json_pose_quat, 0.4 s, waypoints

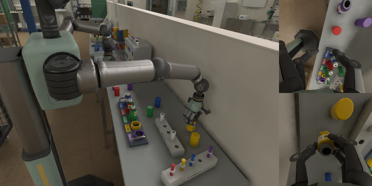R 705 -192 91, -5 0 -100, -99 -12 5, 37, tips 0 -28 144, 23 15 146, 0 27 146, -23 14 146. L 377 374 216, 1 0 -100, 100 2 1, 37, tips 0 29 145, 23 -102 129, 0 -27 146, -23 -101 131. Base. Camera 85 -775 721, 37 79 -49, 91 -41 2
{"right": {"position": [0.705, -0.192, 0.091], "rotation": [0.016, 0.750, -0.661, -0.021], "gripper": 0.037, "thumb": [0.000, -0.028, 0.144], "index": [0.023, 0.015, 0.146], "middle": [0.000, 0.027, 0.146], "ring": [-0.023, 0.014, 0.146]}, "left": {"position": [0.377, 0.374, 0.216], "rotation": [0.003, 0.699, 0.715, 0.001], "gripper": 0.037, "thumb": [0.000, 0.029, 0.145], "index": [0.023, -0.102, 0.129], "middle": [0.000, -0.027, 0.146], "ring": [-0.023, -0.101, 0.131]}, "base": [0.000, 0.000, 0.000]}

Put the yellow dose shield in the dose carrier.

{"right": {"position": [0.680, -0.180, 0.156], "rotation": [0.018, 0.747, -0.665, -0.018], "gripper": 0.022, "thumb": [0.000, 0.001, 0.132], "index": [0.023, -0.002, 0.139], "middle": [0.000, 0.009, 0.141], "ring": [-0.023, -0.002, 0.140]}, "left": {"rotation": [0.003, 0.699, 0.715, -0.002], "thumb": [0.000, 0.028, 0.145], "index": [0.023, -0.102, 0.130], "ring": [-0.023, -0.103, 0.128]}, "base": [0.000, 0.000, 0.001]}
